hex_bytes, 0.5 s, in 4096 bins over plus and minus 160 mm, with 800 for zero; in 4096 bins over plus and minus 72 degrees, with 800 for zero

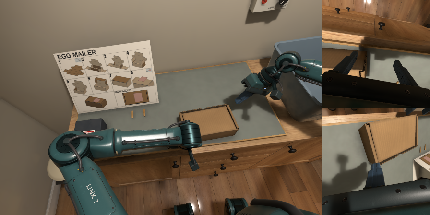R 271 582 381, -49 87 -10, -86 -50 -12, 0. L 24 644 225, -9 97 22, -100 -8 -5, 90. Base. Camera 718, -7 85 53, 100 8 0

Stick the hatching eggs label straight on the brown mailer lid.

7F37667A381B7DC7F4FFF586E8190D676533A7D45C800800800
